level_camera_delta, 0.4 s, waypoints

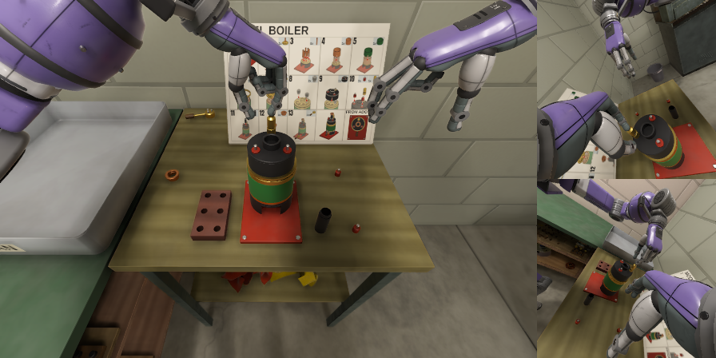R 215 180 285, 0 100 0, -96 0 26, 95, tips 14 -8 124, 24 102 125, 6 102 125, -10 40 66. L -12 194 329, 1 100 0, -97 1 -26, 11, tips 15 -28 124, 15 -64 125, 7 -44 74, -10 -40 66. Base. Head 0 48. Camera 413, 0 74 67, 100 0 0

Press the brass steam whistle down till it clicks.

R500500501500500500499t500500500i500500500m500499500r500500500 L498514500499500501501t500500500i499498500m500500500r500500500
